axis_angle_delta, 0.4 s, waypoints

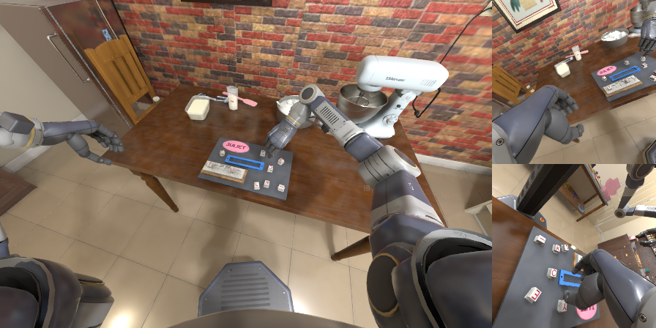R 551 -144 102, 19 21 -96, -74 68 0, 24, tips 15 20 124, 15 73 126, 6 44 74, -10 41 65, -22 39 59. L 428 345 262, -3 -26 -97, -97 25 -3, 30, tips 15 -24 124, 21 -69 125, 4 -69 125, -12 -70 122, -28 -72 109. Base. Camera 109 -4 601, 61 -4 -79, -6 -100 0

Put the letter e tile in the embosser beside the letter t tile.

right position: 1.1 -4.7 -3.5; rotation: 0.15 -0.20 -0.97 5.6; gripper: 2.4; thumb: 0.0 0.0 0.0; index: -0.1 0.0 0.0; middle: 0.0 0.0 -0.1; ring: 0.0 0.0 0.0; little: 0.0 0.0 0.0
left position: 0.0 0.0 0.0; rotation: 0.98 0.19 0.01 0.1; gripper: 3.0; thumb: 0.0 0.0 0.0; index: 0.0 0.0 -0.1; middle: 0.0 0.0 0.0; ring: 0.0 -0.1 0.0; little: 0.0 0.0 0.0
base: 0.0 0.0 0.0
